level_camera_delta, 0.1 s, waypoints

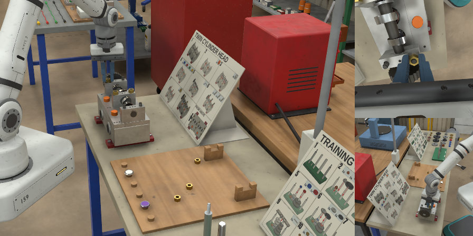R -229 723 1706, 0 100 0, -98 0 -21, 16. Base. Camera 871, 1 46 89, 100 -2 0

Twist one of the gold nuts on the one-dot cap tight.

R500500500501530500484 B500500500
